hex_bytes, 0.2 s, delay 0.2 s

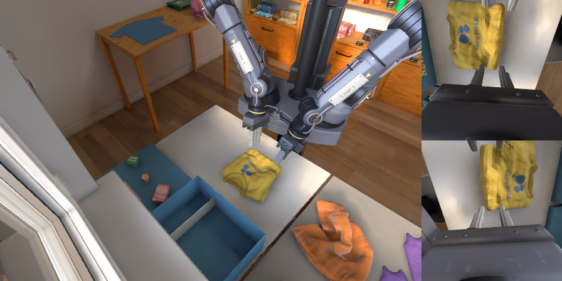R 129 728 678, -6 96 -29, -70 -24 -67, 33. L 215 728 588, -29 96 -4, 70 24 67, 33. Base. Camera 814, -4 72 69, 100 6 0

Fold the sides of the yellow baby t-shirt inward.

7E983E7E48337D87FFB3F7E77C37DF7CB7E17FFB39800800800
